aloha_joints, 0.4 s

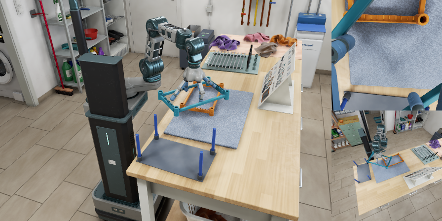R joints 62 61 11 91 -2 78 12, -64 -458 1059, 1 0 -100, -69 -72 -1, 119, tips 0 -74 160, 124 0 138, 0 65 162, -124 0 138. Torso joints 582. Base. Camera -1326 -777 1812, 78 30 -55, 33 -94 -4
[1.087, 1.070, 0.188, 1.594, -0.033, 1.364, 0.207, 0.74, 0.000, -0.074, 0.160, 0.124, 0.000, 0.138, 0.000, 0.065, 0.162, -0.124, 0.000, 0.138, 0.582, 0.000, 0.000, 0.000]

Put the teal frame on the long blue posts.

[1.277, 1.029, 0.310, 1.366, -0.009, 1.464, 0.340, 1.00, 0.000, -0.117, 0.142, 0.124, 0.000, 0.139, 0.000, 0.128, 0.133, -0.124, 0.000, 0.139, 0.582, 0.000, 0.000, 0.000]
